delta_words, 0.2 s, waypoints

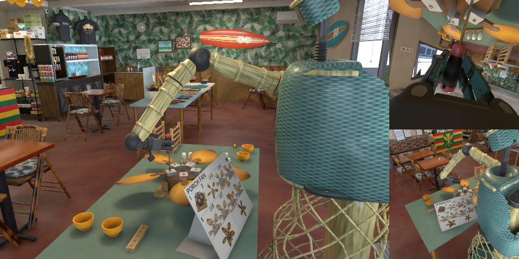R -147 465 1353, 55 33 76, -81 0 59, 32. Base. Camera 1491, -1 27 96, 100 2 0

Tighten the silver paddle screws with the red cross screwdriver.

R left 1 down 2 away 1 cw 3 tipleft 1 close 9 B500500500
